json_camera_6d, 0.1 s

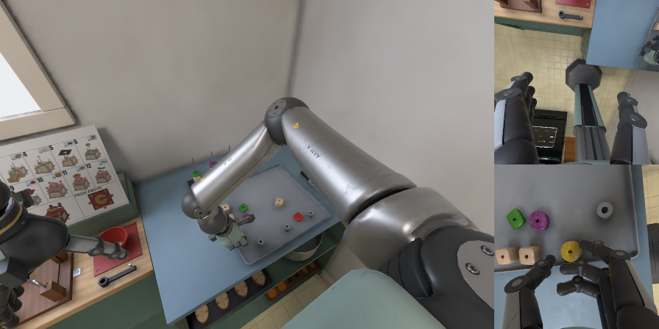R -36 262 745, 24 50 83, 42 72 -55, 10, tips 0 -43 145, 23 13 146, 0 -15 123, -23 -20 110. L -290 184 339, 0 75 67, 85 -35 39, 126, tips 0 76 145, 23 -74 147, 0 -74 147, -23 -74 147. Base. Head -32 42. Camera 729, 0 -74 -67
{"right": {"position": [-0.036, 0.262, 0.745], "rotation": [0.876, -0.480, 0.038, 0.418, 0.720, -0.554], "gripper": 0.010, "thumb": [0.000, -0.043, 0.145], "index": [0.023, 0.013, 0.146], "middle": [0.000, -0.015, 0.123], "ring": [-0.023, -0.020, 0.110]}, "left": {"position": [-0.290, 0.184, 0.339], "rotation": [-0.527, -0.567, 0.633, 0.850, -0.351, 0.393], "gripper": 0.126, "thumb": [0.000, 0.076, 0.145], "index": [0.023, -0.074, 0.147], "middle": [0.000, -0.074, 0.147], "ring": [-0.023, -0.074, 0.147]}, "base": [0.000, 0.000, 0.000], "head": [-0.554, 0.728]}

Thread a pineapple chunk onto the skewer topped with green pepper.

{"right": {"position": [-0.036, 0.270, 0.752], "rotation": [0.877, -0.479, 0.040, 0.418, 0.722, -0.552], "gripper": 0.010, "thumb": [0.000, -0.043, 0.146], "index": [0.023, 0.013, 0.146], "middle": [0.000, -0.015, 0.123], "ring": [-0.023, -0.020, 0.110]}, "left": {"position": [-0.290, 0.184, 0.339], "rotation": [-0.527, -0.567, 0.633, 0.850, -0.351, 0.394], "gripper": 0.126, "thumb": [0.000, 0.076, 0.145], "index": [0.023, -0.074, 0.147], "middle": [0.000, -0.074, 0.147], "ring": [-0.023, -0.074, 0.147]}, "base": [0.000, 0.000, 0.000], "head": [-0.554, 0.729]}
